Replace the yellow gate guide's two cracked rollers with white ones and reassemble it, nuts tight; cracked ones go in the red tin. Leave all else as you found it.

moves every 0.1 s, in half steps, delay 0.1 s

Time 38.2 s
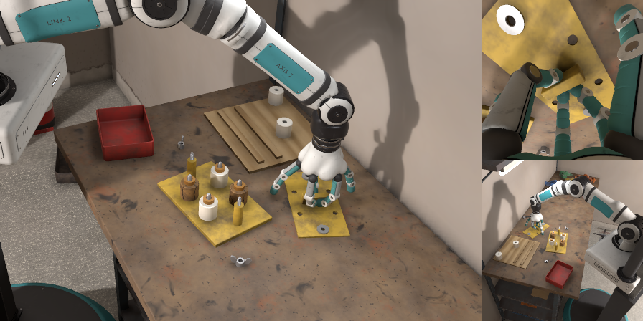C539 R558733512500600500513500401012t500487645i589471645m507512645r492512646l411471645e473613503

hold
R497498499t499524482m492483488r510481486
Rt500509495m498493497r502492496
Rt500499500m500501500r499500500
Rm501500500r499500500
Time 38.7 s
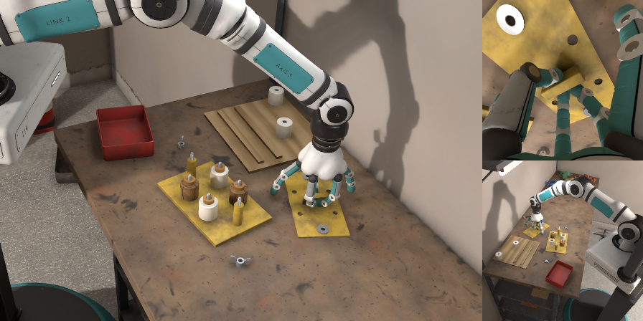C539 R558733512500600500513500401014t500485646i589471645m507513646r492513646l411471645e473613503

Rm501500500r499500500
Rt500500499m501500499r500500499
Rt500498499i502499499m503502499r498502499l498499499
Rt500493500i509497496m506506500r495506500l491497496
Rt500488500i513496493m510510501r491510500l487496493
Rt500487501i513496492m509510501r492510501l487496492
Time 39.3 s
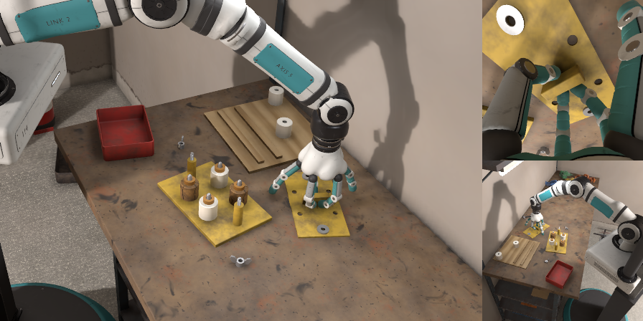C539 R558733512500600500513500401025t500480645i595469642m511518645r489517646l405469642e473613503

Rt500489501i512496491m507508501r493509501l488496491
Ri511496492m504505501r496505501l489496491
Ri508497493
Ri505498496r498502500l495498496
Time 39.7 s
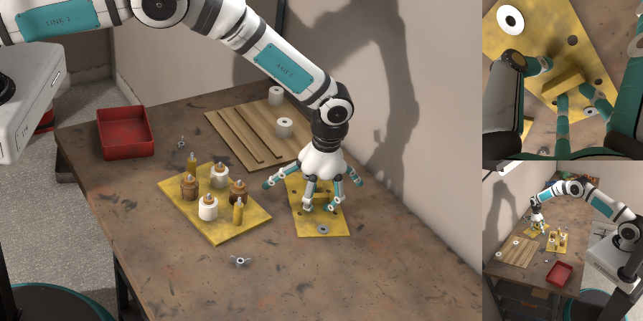C539 R558733512500600500513500401050t500467647i609465632m519527646r481526646l391464632e473613503

R497494499
R497476499l499500499
R495454497
R478428499500494500500
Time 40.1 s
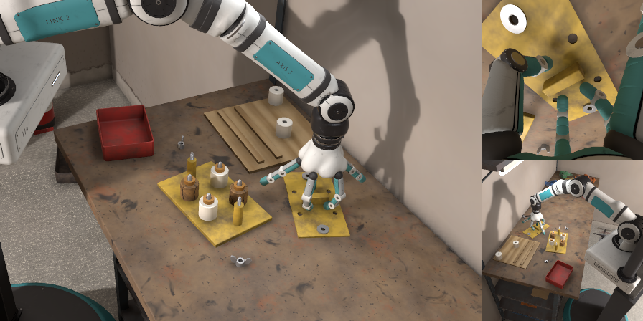C539 R558730512500600500513500401052t500466647i613463629m519527647r480528646l388463630e473612503

R454416496500486500500r500499500l497499497
R423428496500478500500
R394454493500472500500
R380476494501468502500l497499497
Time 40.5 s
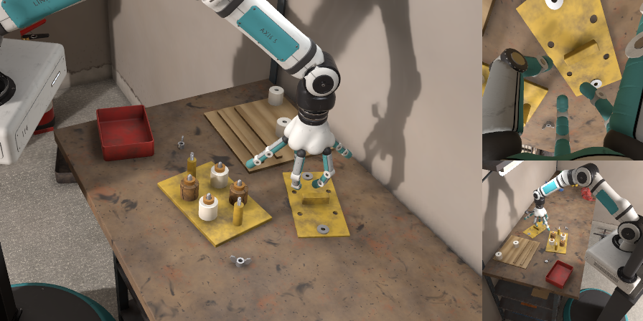C539 R546715511501600500525500403052t500466647i613463629m519527647r480527646l389464631e465594503

R375488493499466503500
R373494494499464503500
R373494494501464502500
R375494493501468502500
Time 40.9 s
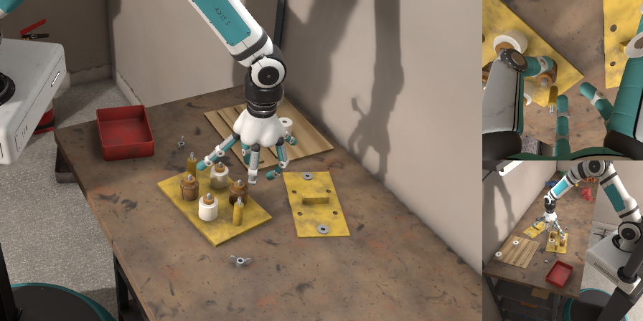C539 R520713510500600500549500413052t500466647i613463629m519527647r480527646l388464630e452577502

R382494493501472502500
R397494495501476502500
R414494495500482500500
R434496497500488500500
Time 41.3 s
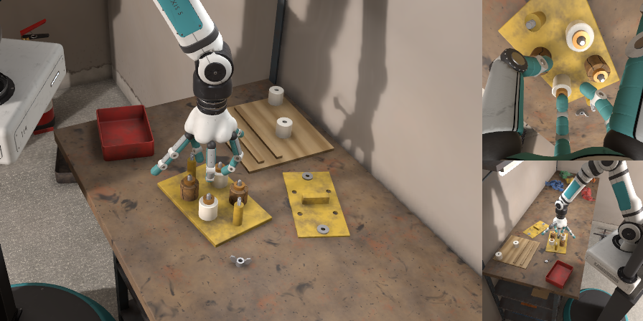C539 R496712509500600500565500424052t500466647i613463629m519527647r480527646l388464630e440566502

R453498497
R476498498501498502500
hold
hold
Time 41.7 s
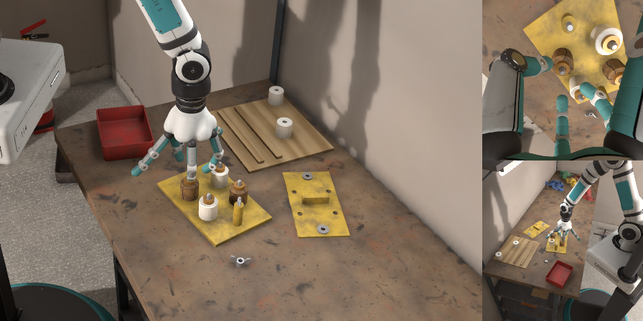C539 R488711509500600500569500427052t500466647i613463629m519527647r480527646l388464630e434562501

hold
hold
R497514497
R497532499
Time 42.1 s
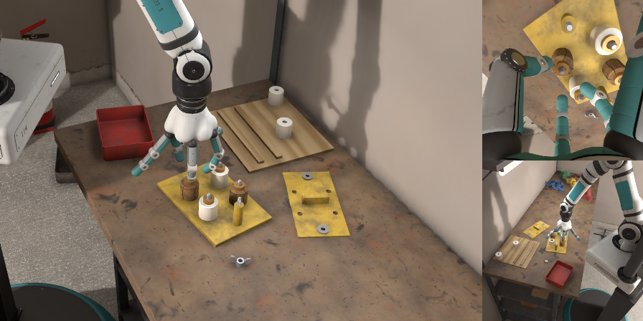C539 R488712509500600500569500427052t500466647i613463629m519527647r480527646l388464630e434562501

R497548499
R497552499
R497544499
R499530498
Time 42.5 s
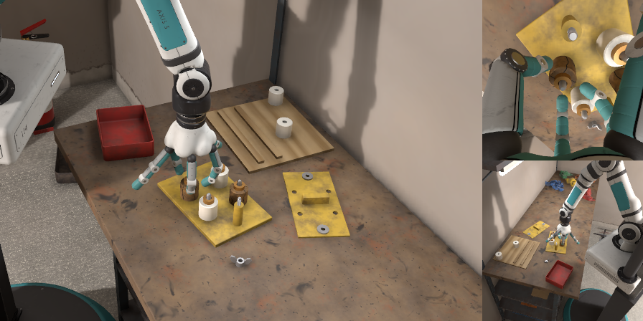C539 R488722509500600500568500427052t500466647i613463629m519527647r480527646l388464630e442568502

R497514499
R497504499
hold
hold
Rt500502500m499498500r501499500l499500499
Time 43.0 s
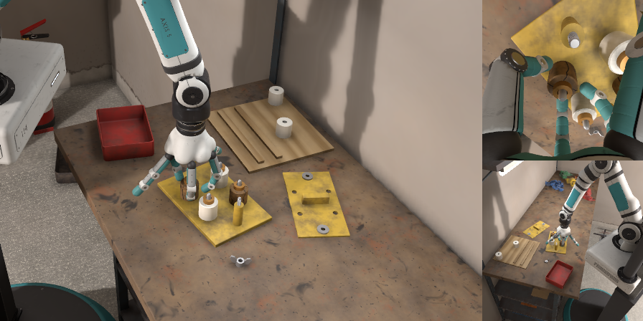C539 R488725509500600500568500427052t500466647i613463629m519527647r480527646l388464630e445570503

Rt500505500m497496500r503497500
Rt500508500m495493500r505494500
Rt500510500m494491500r506492500
Rt500505500m497496500r507491500
Rt500501500r500499500
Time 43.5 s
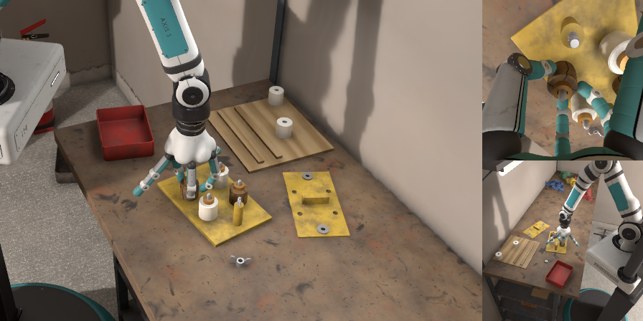C539 R488725509500600500568500427038t500474647i613463629m515522647r484522647l389464631e445570503

Rt500509495i499501501m495494496r504495496l499500499
Rt500517490i496501504m491488492r508489492l502501502
Rt500522488i493502506m489484490r512485490l505501504
Rt500520489l507502505
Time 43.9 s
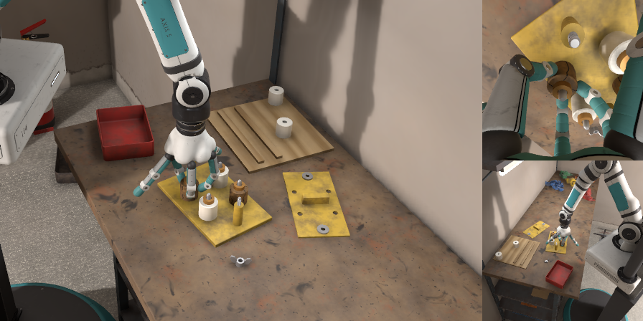C539 R488725509500600500568500427034t500476646i611464631m514521647r484521646l390465632e445570503

Ri494502505l507502505
Ri494502505l506502505
Ri494502505l506502504
R497494499l506502504
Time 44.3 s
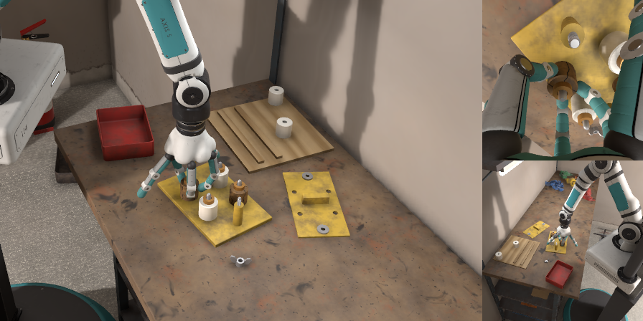C539 R488725509500600500568500427034t500477646i604466637m514520646r485521646l398467638e445570503

R497476497
R497452497l504501502
R497422499
R493404504500498500500
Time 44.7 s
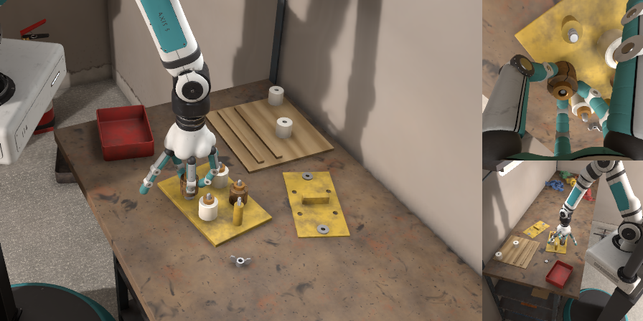C539 R488720509500600500569500427034t500477646i600467640m514520646r485521646l404469642e441567502

R474408530498496501500l503501501
R450428559498494501500
R432466580501492502500l504501502
R424498589501490502500
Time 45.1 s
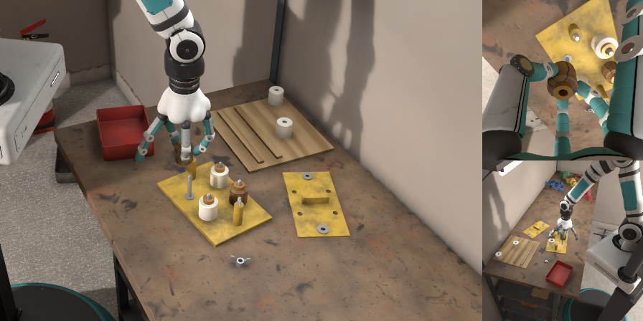C539 R483702516501600499570499429034t500477646i600467640m514520646r485521646l408470644e424557503

R422518594501490502500
R422522596502490499500
R420524594503488501500
R419524593503488501500
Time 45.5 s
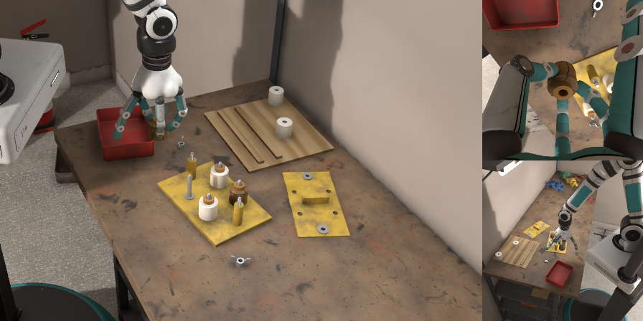C539 R467704536500600499575499434034t500477646i600467640m514520646r485521646l411471645e418556511

R423524591503490501500
R424522589503490501500
R434520579503492501500
R444516565
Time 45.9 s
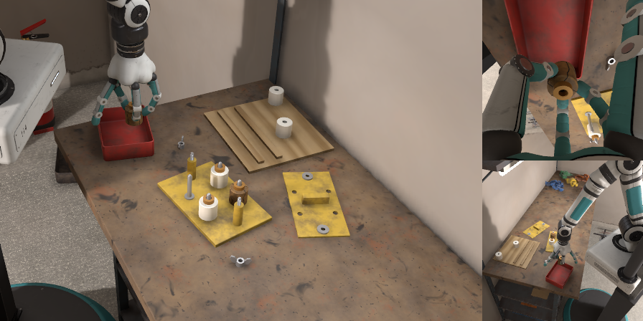C539 R450709555500600499580499441034t500477646i600467640m514520646r485521646l411471645e415557521

R459514548503498501500
R471508533
R485504518
R494500506500498500500
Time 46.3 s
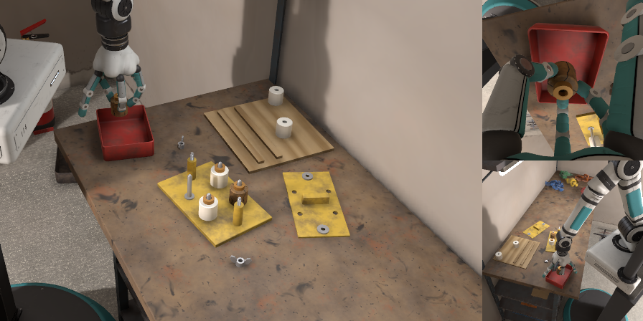C539 R441712567500600500582500442034t500477646i600467640m514520646r485521646l411471645e413559528

hold
hold
hold
hold
R501500497
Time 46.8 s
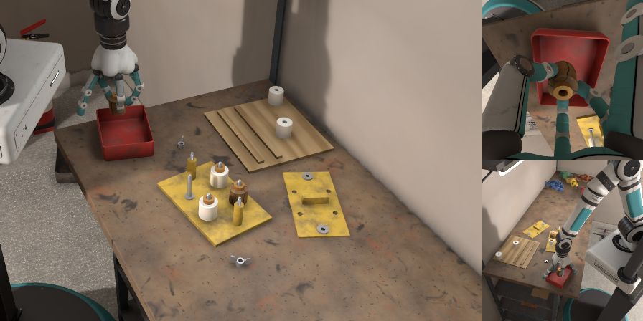C539 R440712568500600499582500443034t500477646i600467640m514520646r485521646l411471645e412560529

hold
R501498497
hold
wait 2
R499516498
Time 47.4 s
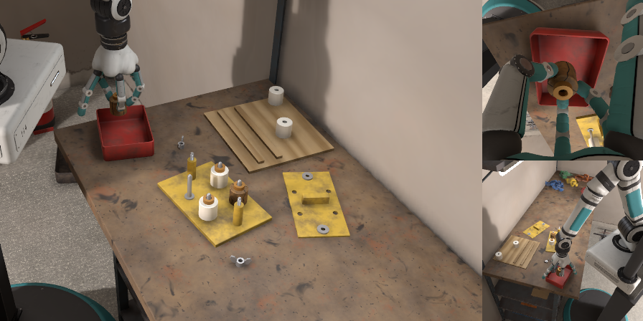C539 R441713567500600499582500443034t500477646i600467640m514520646r485521646l411471645e413560529

R501536497
R501552497
R501556497t500518490m489484490
R499548496
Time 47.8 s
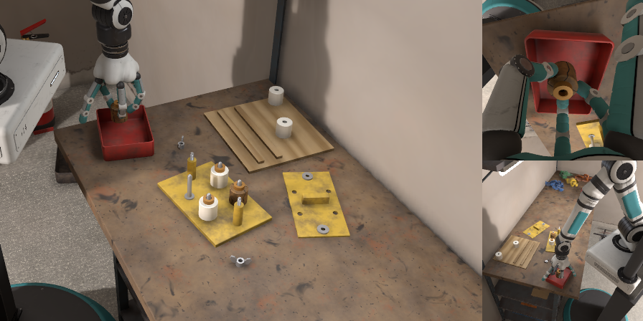C539 R441720568500600499582500443034t500477646i600467640m514520646r485521646l411471645e417564534

R499534496502500499500
R499518496
hold
hold
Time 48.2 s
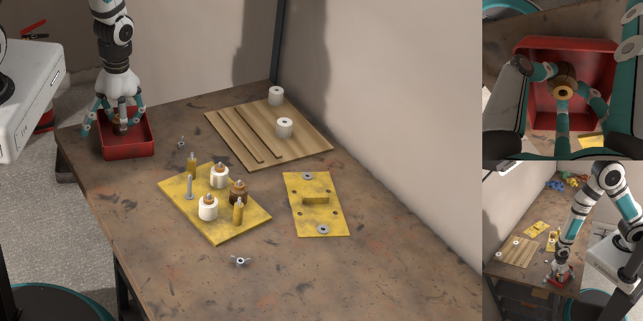C539 R441728567500600500582500443033t500476646i600467640m514520646r485521646l411471645e421569540

Rt500514493m492488493r509489493
Rt500505498m497496498r503496498
Rt500499500m500501500r500501500
hold
Rm501500500r500501500
Rt500499500m501500500
Rt500497500m502502500r498502500
Rt500497499m502503499r498502499
Ri501500499r498502500l498500499
Rt500498500i507498495m501502500r500501500l488496493
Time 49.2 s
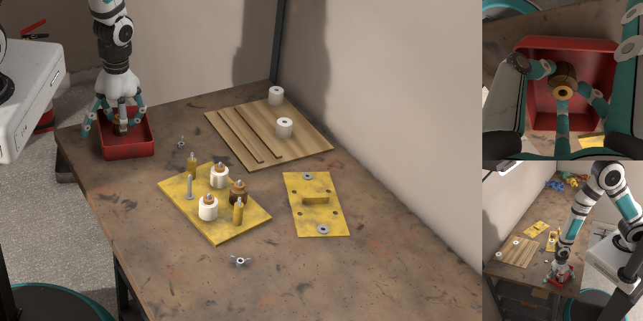C539 R441728567500600500582500443041t500472646i600467640m516523646r482524646l411471645e421569540

R497496499t500498501i508498494l482495489
R497484499i508497493m501501501l483495488
R499470498i506498494l488496491
R499464496i506498495l493497494
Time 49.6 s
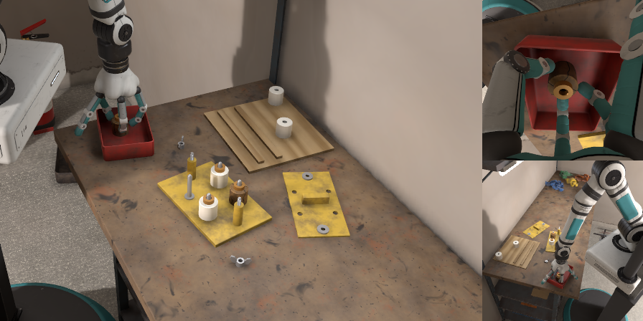C539 R441726567500600500582500443045t500470646i607465634m518525646r482525646l394466635e420567538

R499466496
R499480498i503499498l499500499
Rl498500498
R499498498
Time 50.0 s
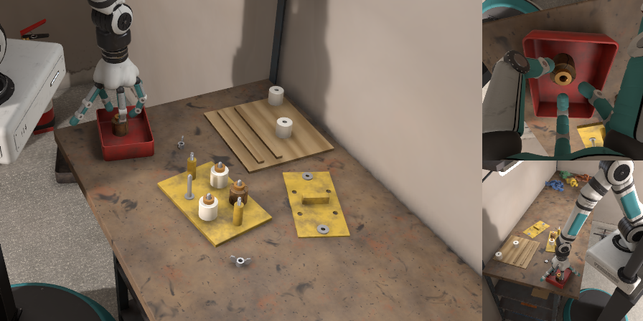C539 R441720567500600500582500443046t500470646i613463629m518525647r482525646l390464631e417564534

Rl497499497
Rt500501500m499498500
Rt500505500m497496500r502497501
Rm497496500l498499498
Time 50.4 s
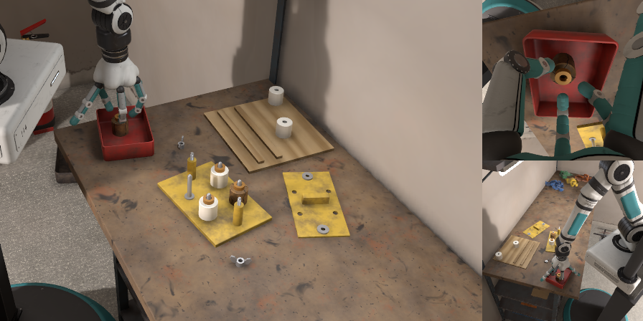C539 R441720567500600500582500443043t500471646i611464630m517524647r483524646l389464631e417564534

Rt500505500m497496500r502496500
Rt500504500m497496500r503495500
Rt500505498i501500499m497496498r503496498l499500499
Rt500501500m499499500r501499500l498500498
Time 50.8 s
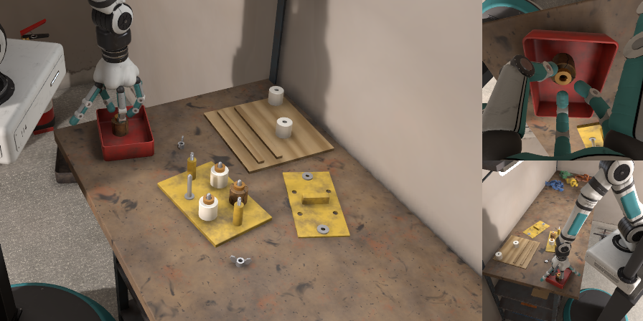C539 R441720567500600500582500443032t500477646i611464631m514520647r485520647l389464631e417564534

Rt500501499m499498499r501498499
R499500498t500507497i499500500m496494497r505494497l500500499
R500508500t500500501i502499498m500500501r500500501l498499498
R500514500t500501500m499499500r501499500
R500512500t500496503i503499497m502503502r498502502l498499498
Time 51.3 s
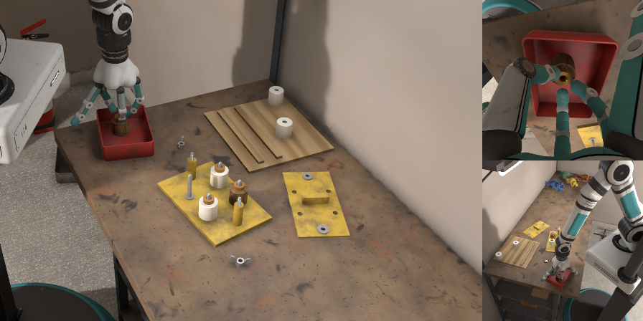C539 R441721567500600500582500443022t500482644i609465633m511516645r489516645l391465633e418564535

Rt500498501i503499497l496499496
Rt500498501i503499497l497499497
Rr499502501
Rt500502500i502499498m499498500r501500501
Rt500505500m497496500r503497501
